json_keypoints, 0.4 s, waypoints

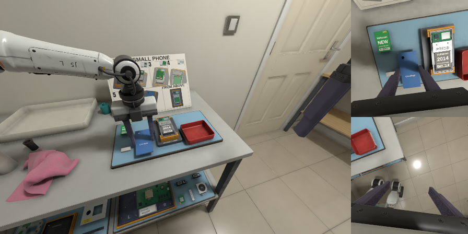R 391 -281 217, 0 0 -100, 0 -100 0, 128. L 444 201 44, 0 0 -100, 46 -89 0, 59. Base. Head 11 37. Camera 155 17 394, 78 15 -61, 19 -98 0
{"right": {"points": [391.2, -280.9, 337.1, 391.4, -206.8, 217.1, 391.2, -354.8, 217.0]}, "left": {"points": [444.1, 200.7, 164.3, 462.3, 165.9, 44.2, 425.9, 235.8, 44.3]}, "base": [0.0, 0.0, 0.000], "head": [0.193, 0.653]}

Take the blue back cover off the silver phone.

{"right": {"points": [391.0, -280.6, 337.4, 391.2, -206.7, 217.4, 391.0, -354.7, 217.5]}, "left": {"points": [445.3, 201.0, 157.3, 461.3, 170.3, 37.4, 429.5, 231.5, 37.3]}, "base": [-0.2, 0.0, 0.000]}
